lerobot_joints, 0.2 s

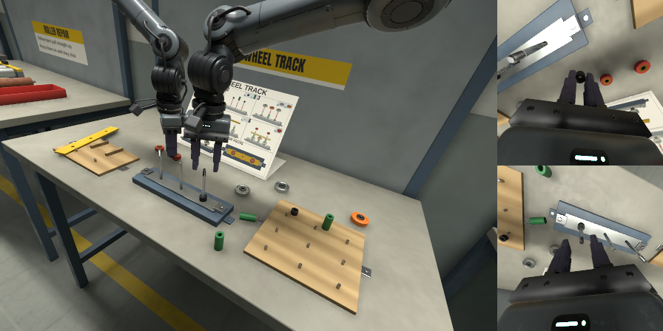R joints 61 29 -105 111 -70 -34 143, 292 -109 976, 1 0 -100, -44 90 0, 38. L joints 71 14 -122 87 -52 -17 120, 381 75 919, 1 -1 -100, 67 74 0, 19. Torso joints 660. Base. Camera -109 -365 1255, 82 30 -49, 41 -90 14
{"right_j1.pos": 61.3, "right_j2.pos": 29.2, "right_j3.pos": -105.3, "right_j4.pos": 110.7, "right_j5.pos": -70.0, "right_j6.pos": -33.9, "right_j7.pos": 142.7, "right_grip.pos": 40, "left_j1.pos": 70.8, "left_j2.pos": 14.2, "left_j3.pos": -121.9, "left_j4.pos": 86.7, "left_j5.pos": -51.9, "left_j6.pos": -16.7, "left_j7.pos": 120.2, "left_grip.pos": 20, "t1.pos": 660.0, "forward.pos": 0.0, "left.pos": 0.0, "turn_left.pos": 0.0}

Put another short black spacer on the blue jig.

{"right_j1.pos": 68.2, "right_j2.pos": 33.5, "right_j3.pos": -107.5, "right_j4.pos": 116.7, "right_j5.pos": -70.9, "right_j6.pos": -29.5, "right_j7.pos": 145.0, "right_grip.pos": 40, "left_j1.pos": 73.7, "left_j2.pos": 13.9, "left_j3.pos": -122.8, "left_j4.pos": 92.3, "left_j5.pos": -53.5, "left_j6.pos": -17.3, "left_j7.pos": 116.9, "left_grip.pos": 0, "t1.pos": 659.6, "forward.pos": 0.0, "left.pos": 0.0, "turn_left.pos": 0.0}
